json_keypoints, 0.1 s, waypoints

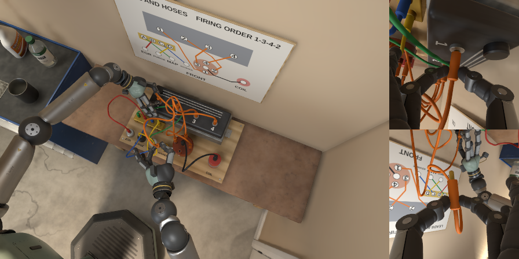R 621 -48 374, 66 67 -34, -75 58 -33, 7, tips 0 -13 144, 23 77 146, 0 12 145, -23 78 145. L 815 147 169, 28 -65 -71, 90 44 -5, 8, tips 0 13 143, 23 -78 145, 0 -13 146, -23 -86 142. Base. Camera 517 -282 1309, 23 18 -96, 59 -80 0
{"right": {"points": [541.9, -128.1, 414.3, 631.5, -55.6, 378.2, 611.3, -40.1, 369.4], "thumb": [0.0, -12.7, 143.6], "index": [23.0, 77.3, 145.5], "middle": [0.0, 11.9, 145.2], "ring": [-23.0, 77.9, 144.9]}, "left": {"points": [781.8, 224.7, 254.3, 827.7, 152.9, 168.7, 802.3, 140.5, 170.2], "thumb": [0.0, 13.1, 142.7], "index": [23.0, -77.8, 145.0], "middle": [0.0, -12.9, 146.0], "ring": [-23.0, -86.2, 141.7]}, "base": [0.0, 0.0, 0.000]}

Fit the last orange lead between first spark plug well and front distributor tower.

{"right": {"points": [541.8, -128.0, 414.6, 628.6, -53.3, 377.5, 613.6, -41.8, 370.9], "thumb": [0.0, 23.7, 120.2], "index": [23.0, 77.2, 145.6], "middle": [0.0, -39.8, 91.3], "ring": [-23.0, 78.0, 144.9]}, "left": {"points": [782.4, 225.4, 266.4, 827.3, 153.5, 180.4, 803.1, 141.6, 181.9], "thumb": [0.0, 13.4, 142.5], "index": [23.0, -77.9, 144.9], "middle": [0.0, -11.2, 145.6], "ring": [-23.0, -86.8, 141.4]}, "base": [-0.2, 0.0, 0.000]}
